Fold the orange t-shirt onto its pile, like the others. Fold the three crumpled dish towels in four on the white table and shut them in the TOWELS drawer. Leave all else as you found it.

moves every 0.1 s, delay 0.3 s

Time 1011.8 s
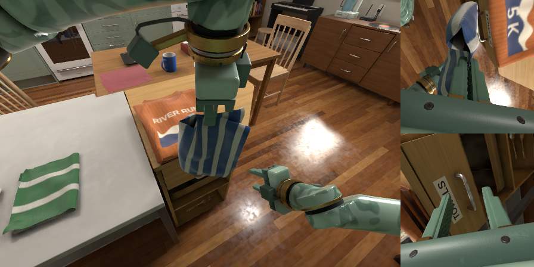C546 R542621316469568566523573436042e625567258 L505552307500599514500486599003e434511300 E500546

R473521510512498504500e476528503
R475520513510499503500e476524506
R475520518508499503500
R477517521507499503500
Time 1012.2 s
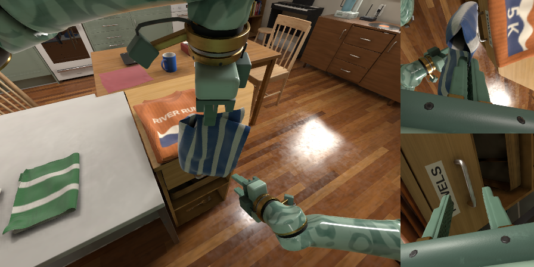C546 R529631318464553577521585452040e616583259 L505552307500599514500486599003e434511300 E500546

R482513519505499503500
R488509514503499502500
R494504508
hold
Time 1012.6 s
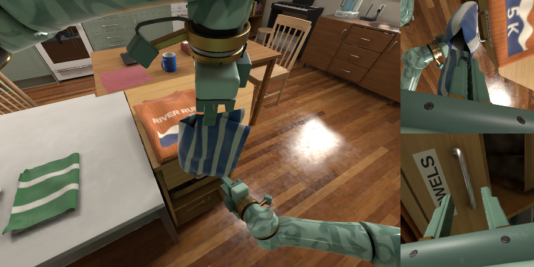C546 R519640325460541582518591463039e606592261 L505552307500599514500486599003e434511300 E500546

hold
hold
R498501503
R496502506501500500497
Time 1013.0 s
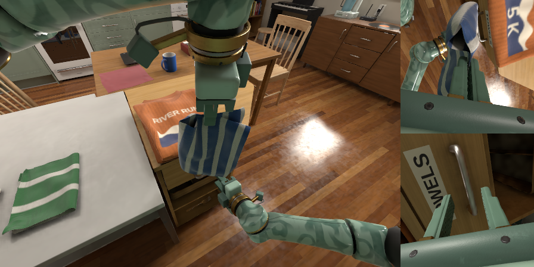C546 R516642329459538583517593466039e602594263 L505552307500599514500486599003e434511300 E500546

R495503509
R495505511
R494505512
R494505512
R493505512
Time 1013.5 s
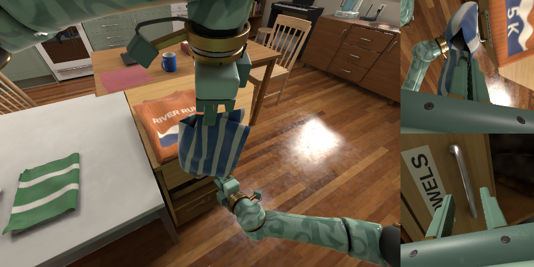C546 R514643331459537583517593467036e600595264 L505552307500599514500486599003e434511300 E500546

R494505511
R495504509
R497502506e494499506
R498501503e496498505
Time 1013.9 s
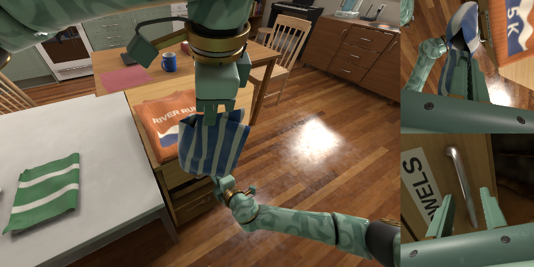C546 R512646337458537583517593467036e595596267 L505552307500599514500486599003e434511300 E500546

hold
hold
R500499499500500500486
hold
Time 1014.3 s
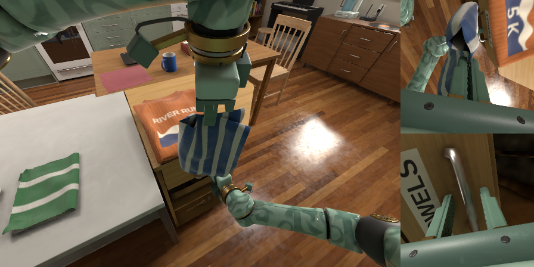C546 R510647340459537583517593467036e593596269 L505552307500599514500486599003e434511300 E500546

hold
hold
R500499500500500500490
hold
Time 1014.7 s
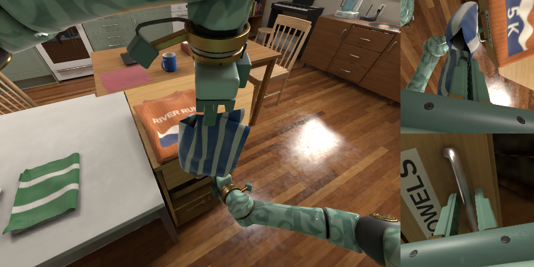C546 R510647340459537583517593467022e593596269 L505552307500599514500486599003e434511300 E500546

R500499500500500500494
R500499500500500500494
R500499500500501501494
hold
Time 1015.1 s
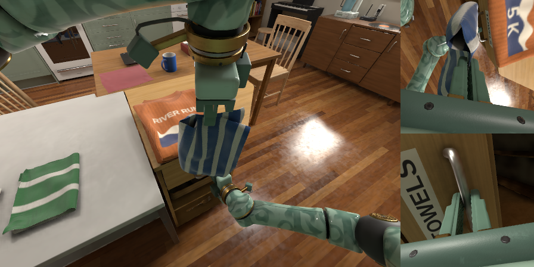C546 R510647340459537583517593467012e593596269 L505552307500599514500486599003e434511300 E500546

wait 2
R500499499
R501499498
R502499496
R503499494
R504499491
R506499488
R507499486
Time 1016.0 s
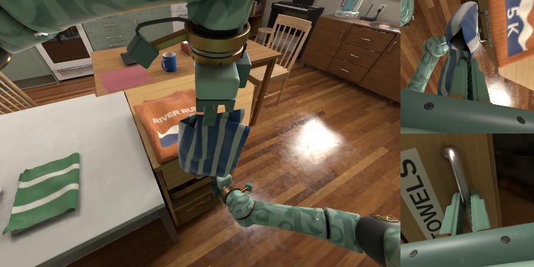C546 R510647339459537583517593467012e593596268 L505552307500599514500486599003e434511299 E500546

R508499485
R509499482
R511499479
R512500476
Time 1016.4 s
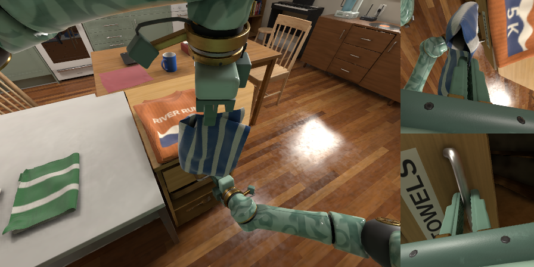C546 R512647336459537583517593467012e595596267 L505552307500599514500486599003e434511300 E500546

R513500474500500500500
R514500472
R515500471
R515500470
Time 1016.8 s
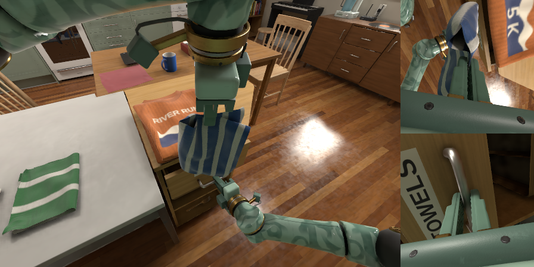C546 R516647329459537583517593467012e599596262 L505552307500599514500486599003e434511300 E500546

R515500470
R515500471
R514501471
R513501473
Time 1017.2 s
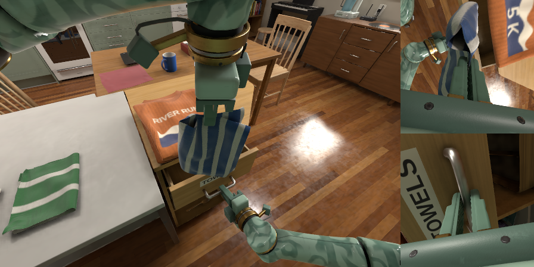C546 R521647319458537583517593468012e605596255 L505552307500599514500486599003e434511300 E500546

R513501474
R511501476
R510501478
R509501480
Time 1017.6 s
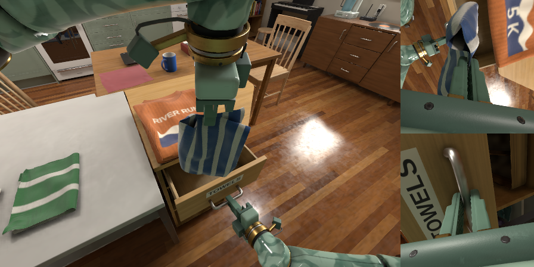C546 R526647309458536583517593468012e610594248 L505552307500599514500486599003e434511300 E500546

R508501482
R506501486
hold
hold
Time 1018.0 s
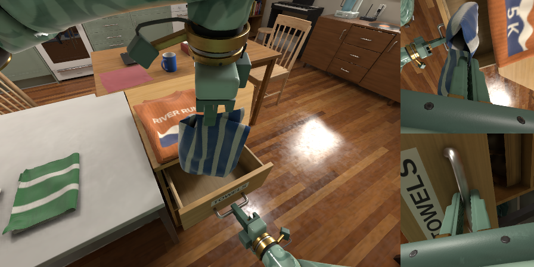C546 R529647302458536583517593468012e614593244 L505552307500599514500486599003e434511300 E500546

R502501494
hold
R502501493
R503501491
R504501489
R505501489
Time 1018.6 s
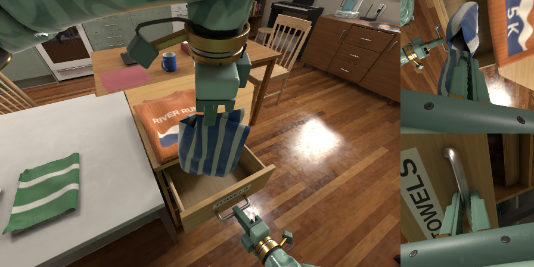C546 R530647301458536583517593468012e615592242 L505552307500599514500486599003e434511300 E500546

R504501489
R504501489
R504501488
R505501488
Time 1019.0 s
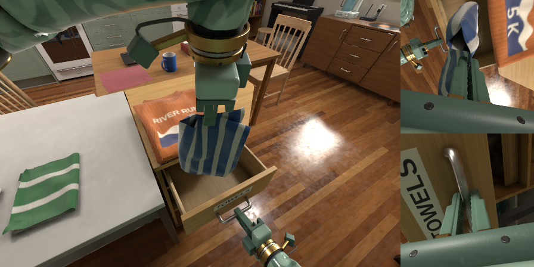C546 R531647299458536583517593468012e616592241 L505552307500599514500486599003e434511300 E500546

R504501489
R504501489
R504501489
R505501488
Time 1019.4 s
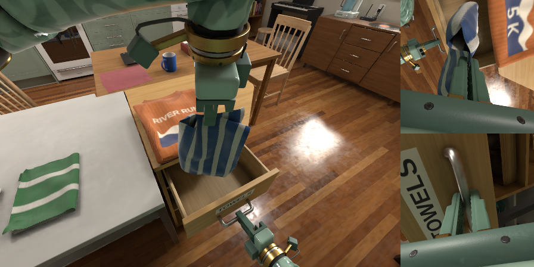C546 R532647297458536583517593468012e617591240 L505552307500599514500486599003e434511300 E500546

R504501488
R504501489
R504501489
R504501488
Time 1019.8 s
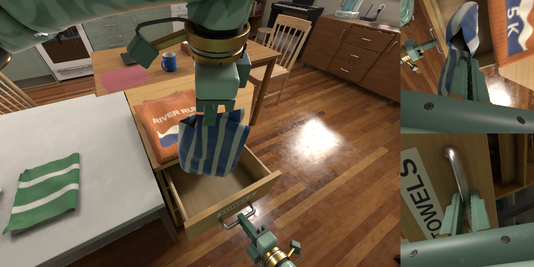C546 R533647294458536583517593468012e617591238 L505552307500599514500486599003e434511300 E500546

R504501488
R504501488
R504501489
R504501489
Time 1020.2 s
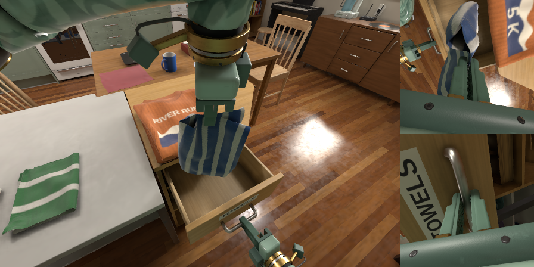C546 R534647292458536584517593468012e618590237 L505552307500599514500486599003e434511300 E500546

R504502489
R504502488
R504502488
R504502488
